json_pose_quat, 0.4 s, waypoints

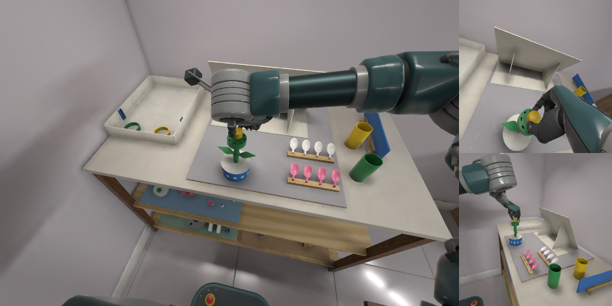R 503 72 213, 9 19 -98, 92 -40 1, 10, tips 15 29 124, 15 65 125, 7 45 63, -10 43 56, -22 42 51. Base. Camera 128 14 579, 62 13 -78, 21 -98 0
{"arm": {"position": [0.503, 0.072, 0.213], "rotation": [0.055, -0.832, -0.545, -0.091], "gripper": 0.010, "thumb": [0.015, 0.029, 0.124], "index": [0.015, 0.065, 0.125], "middle": [0.007, 0.045, 0.063], "ring": [-0.010, 0.043, 0.056], "little": [-0.022, 0.042, 0.051]}, "base": [0.000, 0.000, 0.000]}

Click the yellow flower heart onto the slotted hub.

{"arm": {"position": [0.503, 0.073, 0.203], "rotation": [0.051, -0.831, -0.545, -0.093], "gripper": 0.000, "thumb": [0.021, 0.069, 0.104], "index": [0.024, 0.022, 0.101], "ring": [-0.010, 0.042, 0.056]}}
